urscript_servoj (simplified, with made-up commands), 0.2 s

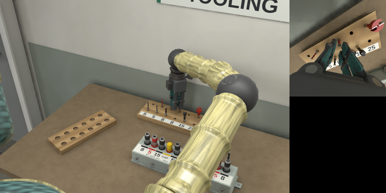R joints 108 40 52 64 -65 -74 -87, 929 -437 77, -1 0 -100, -97 -23 1, 18. Torso joints 623. Base. Camera -268 -241 942, 83 -4 -56, -5 -100 -2
servoj([1.8882, 0.6911, 0.9010, 1.1162, -1.1340, -1.2927, -1.5217])
rq_move(214)
set_torso([0.623])
set_base([0.000, 0.000, 0.0000])

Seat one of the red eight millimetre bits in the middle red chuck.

servoj([1.8831, 0.6891, 0.8997, 1.1122, -1.1330, -1.2876, -1.5235])
set_base([0.000, 0.000, -0.0001])
